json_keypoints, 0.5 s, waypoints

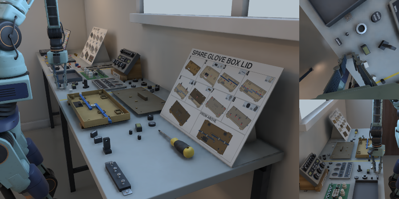R 260 350 29, 0 0 -100, 95 -30 0, 23. Base. Camera 87 -1110 422, 41 85 -33, 90 -44 -1
{"arm": {"points": [260.3, 349.4, 148.8, 239.5, 356.1, 28.9, 280.3, 343.4, 28.8]}, "base": [0.0, 0.0, 0.000]}

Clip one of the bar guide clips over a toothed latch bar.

{"arm": {"points": [264.7, 328.3, 199.0, 254.8, 331.6, 79.0, 274.4, 326.1, 79.0]}}
